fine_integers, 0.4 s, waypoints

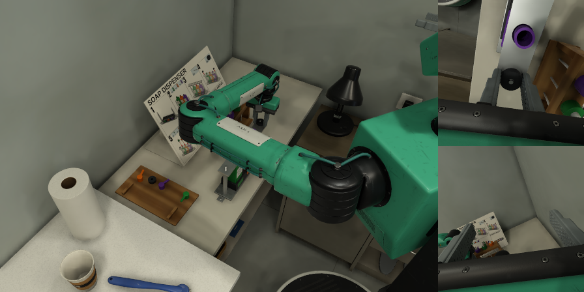R 499 -387 531, 89 46 -7, 43 -87 -22, 110. L 619 103 157, 0 -1 -100, 76 65 0, 29. Base. Camera -261 656 1136, 62 -27 -74, -39 -92 1
49906,-38726,53116,-19944,-2570,-17612,11000,61854,10295,15736,13063,28535,-65,2876,0,0,0

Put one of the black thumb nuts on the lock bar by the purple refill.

49936,-38707,53108,-19943,-2590,-17628,11000,61811,10305,15711,11620,29171,-2,0,0,0,0
